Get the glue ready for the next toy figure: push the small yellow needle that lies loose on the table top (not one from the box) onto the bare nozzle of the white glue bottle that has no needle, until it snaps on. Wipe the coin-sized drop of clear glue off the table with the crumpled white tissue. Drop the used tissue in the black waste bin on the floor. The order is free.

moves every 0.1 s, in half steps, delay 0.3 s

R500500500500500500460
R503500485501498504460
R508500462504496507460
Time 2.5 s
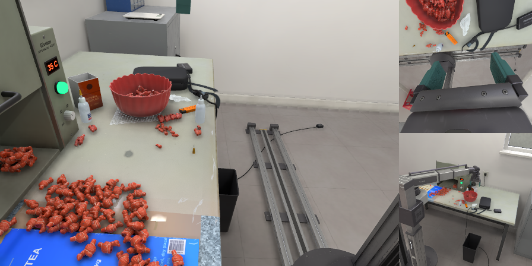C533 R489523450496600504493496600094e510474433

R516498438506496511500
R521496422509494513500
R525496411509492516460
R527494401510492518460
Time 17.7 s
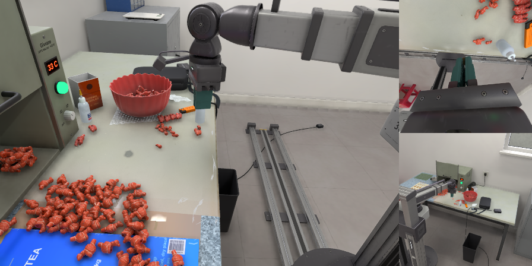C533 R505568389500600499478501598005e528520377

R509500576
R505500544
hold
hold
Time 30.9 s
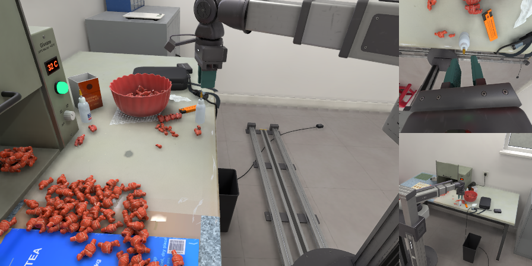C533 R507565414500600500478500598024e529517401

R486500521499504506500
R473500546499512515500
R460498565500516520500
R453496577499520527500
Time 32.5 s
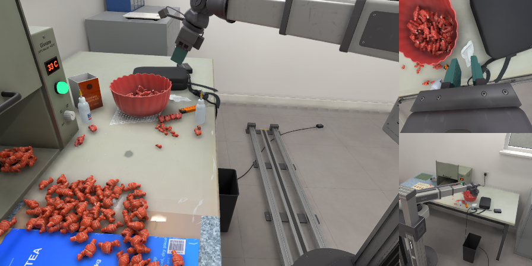C533 R484561453458591505512500599024e523517434

R500514500e500514500
R500528500e500528500
R500542500e498538500
R500554500e496544501
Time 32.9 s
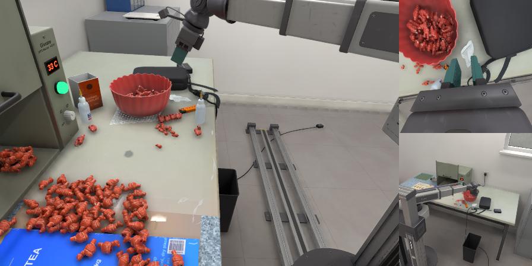C533 R484561453458591505512500599024e523517434

R500560500e494546501
R500558500e496544501
R500558500e498546500
R500558500e498546500
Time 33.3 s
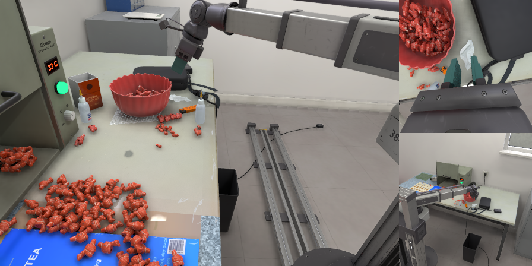C533 R484570453459591505512500599024e523525434

R500556500e500544500
R500556500e500546500
R500556500e500546500
R500554500e500546500
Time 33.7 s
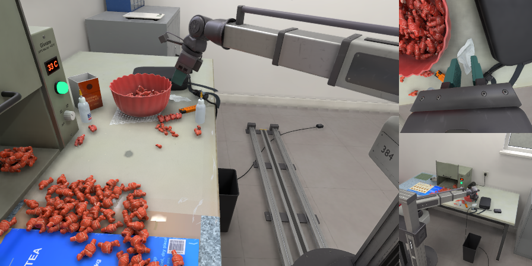C533 R484580453460591505512500599024e522535434

R500544500e504544499
R500532500e504534499
hold
hold
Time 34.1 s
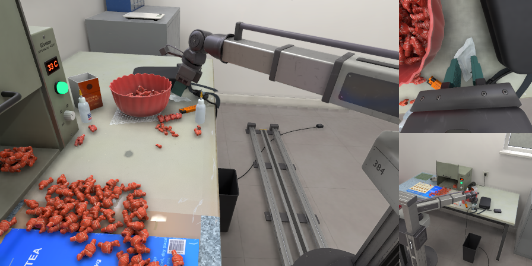C533 R484590453459591505512500599024e523545434

hold
hold
R500500500500500500497
R500500500500500500496
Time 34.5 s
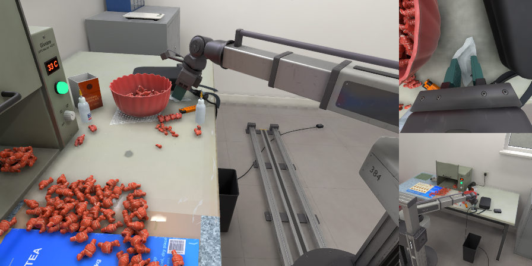C533 R484593453458591505512500599024e523549434

R500500500500500500509
hold
R500500500500500500497
hold
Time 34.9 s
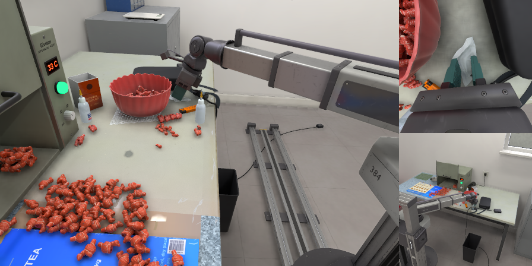C533 R484593453458591505512500599023e523549434

hold
R500500500500500500497
R500500500500500500497
R500500500500500500497
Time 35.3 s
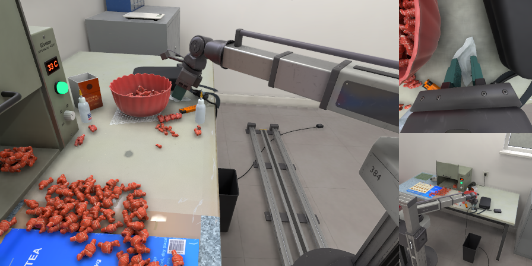C533 R484593453458591505512500599023e523549434

hold
hold
R500500500500500500497
hold
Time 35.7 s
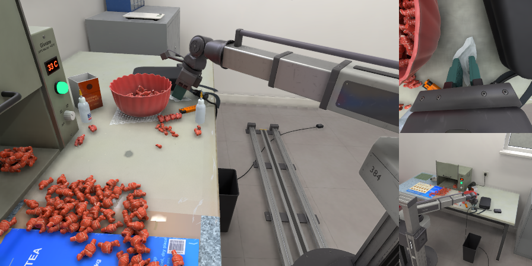C533 R484593453458591505512500599014e523549434

R500500500500500500497
hold
R500500500500500500497
hold
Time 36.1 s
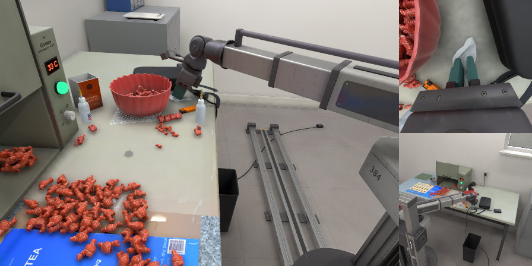C533 R484593453458591505512500599006e523549434

hold
hold
hold
R500492500500500500509e500492500
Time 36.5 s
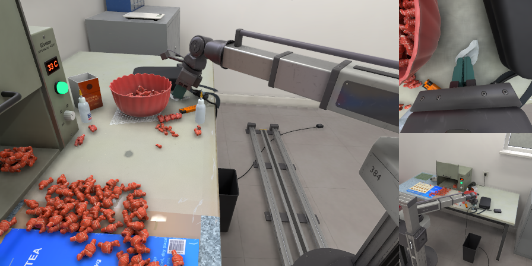C533 R484593453458591505512500599001e523549434

R500478500e500478500
R500462500e500464500
R500448500e502456500
R500440500e506454499
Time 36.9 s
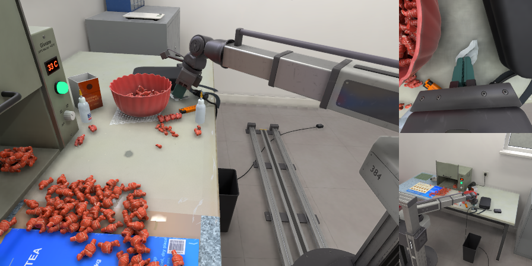C533 R484592453458591505512500599001e523548434

R500442500e506454499
R500442500e502454500
R500444500e502454500
R500444500e500456500
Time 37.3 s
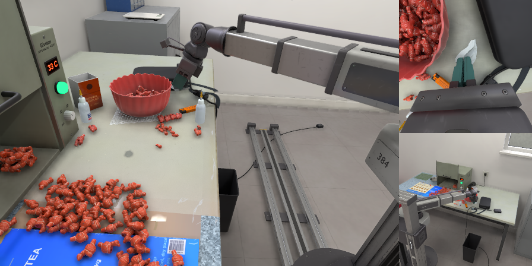C533 R484582453457590505512500599002e524540433

R500444500e500454500
R500446500e500454500
R500450500e498456500
R500460500e494458501
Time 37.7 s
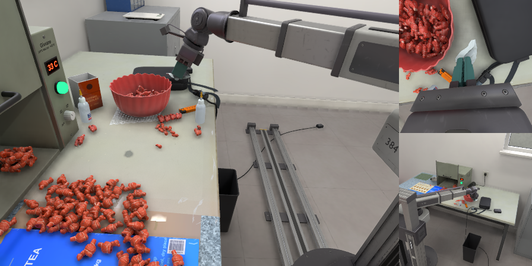C533 R484572453456590506512500599002e524530433

R500476500e496474501
hold
hold
hold
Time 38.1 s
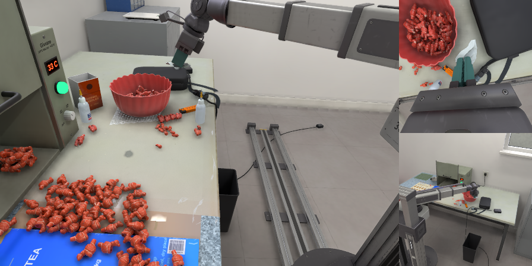C533 R484563453458591505512500599002e523520433

hold
R495502487502494500500
R490502473504488497500
R487502466505482497500
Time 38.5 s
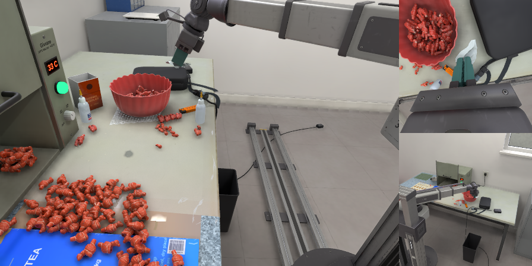C533 R484563453458591505512500599002e523519433

R486500462507480496500
R483502459507478496500
R483502455509476496500
R482502451509472496500
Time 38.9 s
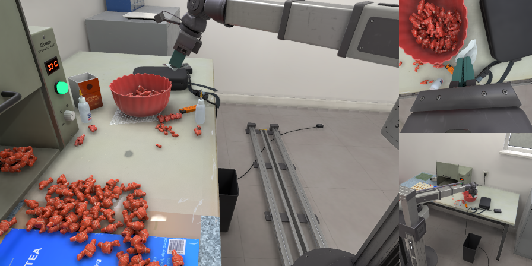C533 R482563447459591504502496600002e521519430

R479502445509470496500
R478502443509470496500
R478502441511470496500
R477502439511466496500
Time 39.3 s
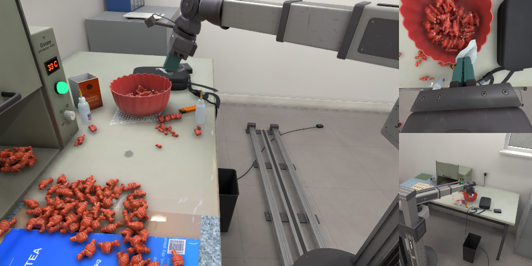C533 R478564437461592503484490598002e518519422

R475502438511466494500
R475504436511466494500
R476504433511466496500
R477502435511464496500
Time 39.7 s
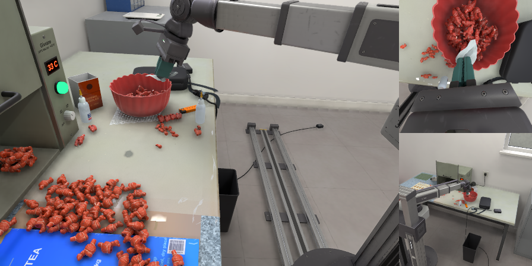C533 R474564425464593502461483590002e513519412

R477502435513464495500
R474502434513466495500
R475504436511466496500
R474504434511466494500
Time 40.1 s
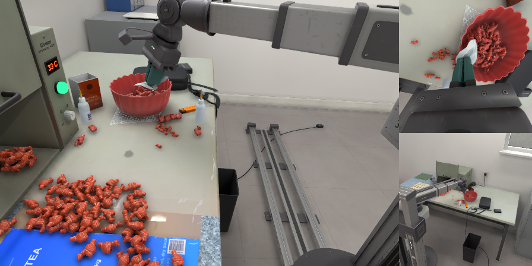C533 R469565411467594501439477576002e508519401

R477502439513468493500
R478500443509470496500
R479502447509470496500
R479502449509472496500
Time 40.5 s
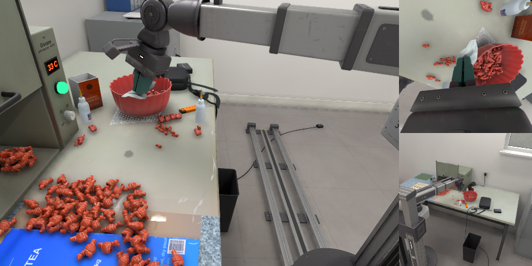C533 R463566397470595503421474556002e502519389

R482502453509476496500
R485500456507478496500
R486502462505478497500
R487500466505480497500
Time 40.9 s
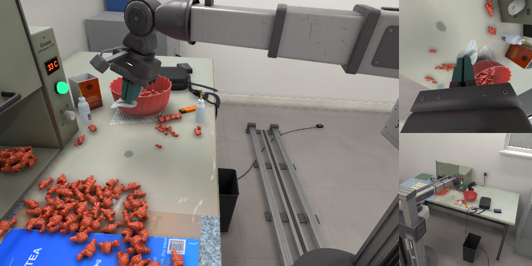C533 R459566386473596504411473536002e497519379

R488500472505484497500
R492500483
hold
R500500500500498500500
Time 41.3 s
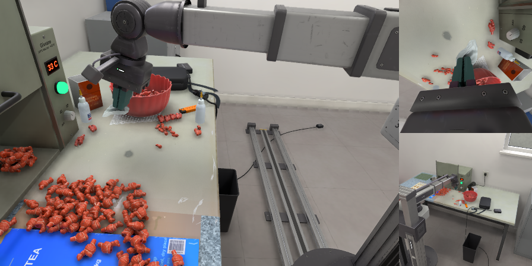C533 R456566378474597505406474521002e494519371

hold
R500500500500500500500
R500504500
R500514500e502514500
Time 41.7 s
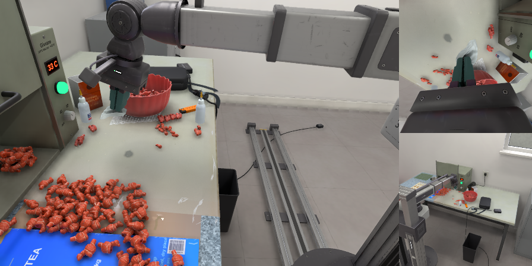C533 R456566377475597505405474517002e492519369

R500530500e502530500
R500544500e500540500
R500556500e498546500
R500558500e496546501
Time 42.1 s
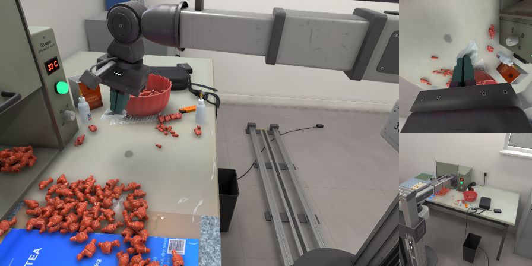C533 R456568377475597505405474518002e492520369

R500558500e498546500
R500556500e500546500
R500558500e500546500
R500558500e500546500
